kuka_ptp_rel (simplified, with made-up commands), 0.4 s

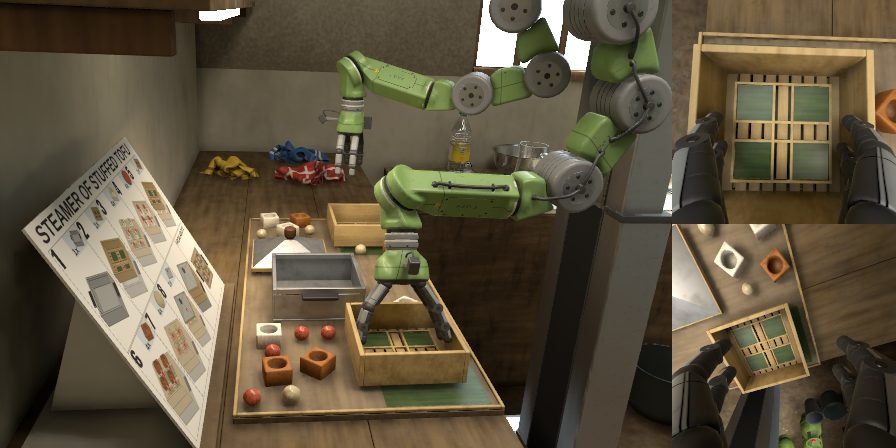R joints 26 -32 91 45 133 129 -145, 422 -362 973, 0 -1 -100, -29 -96 1, 118, tips 18 -67 147, 18 67 147, -18 67 147, -18 -67 147. L joints 1 -25 45 73 121 112 -38, 408 299 838, 0 39 -92, 100 0 0, 126, tips 18 73 146, 18 -76 146, -18 -76 146, -18 73 147. Torso joints 805. Base. Camera 643 1201 1369, -11 -93 -34, -99 11 4

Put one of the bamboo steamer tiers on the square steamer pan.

R: GRIP(118.0)
L: PTP_REL {A1 0.05, A2 -0.20, A3 0.02, A4 0.17, A5 0.02, A6 -0.04, A7 -0.02}
